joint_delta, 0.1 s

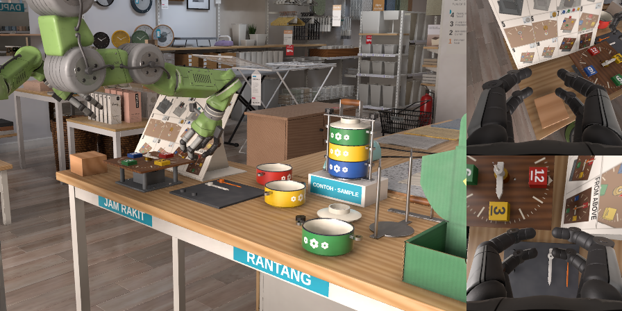R joints 10 9 71 3 62 -103 26, 589 -165 96, 7 49 -87, 99 -14 0, 22, tips 18 -19 131, 18 19 131, -18 19 131, -18 -19 131. L joints 25 -30 77 60 73 -98 61, 568 235 206, 61 -47 -64, -60 -80 0, 40, tips 18 28 146, 18 -28 146, -18 -28 146, -18 28 146. Torso joints 760. Base. Camera -736 -1157 462, 82 53 -22, 54 -84 0

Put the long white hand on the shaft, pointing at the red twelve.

R538421545527506602554500i500500500m500500500r500500500 L500500500500500500500501t500500500i500500500m500500500r500500500 B500500500
